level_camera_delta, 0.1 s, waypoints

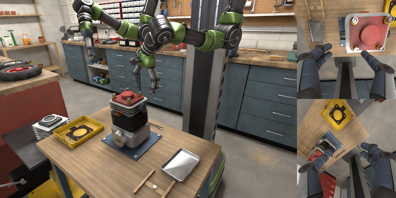R -282 164 834, 0 100 0, -28 0 96, 70, tips 0 -45 145, 12 43 147, -12 43 146. L -27 269 667, -8 99 -8, -71 0 70, 73, tips 0 46 146, 12 -44 147, -12 -44 147. Base. Camera 549, -2 44 90, 100 4 0

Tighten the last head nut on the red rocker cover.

R500501500500499500501t500500500i500500500m500500500 L580470420503473498507t500503500i500496500m500496500 B500500500
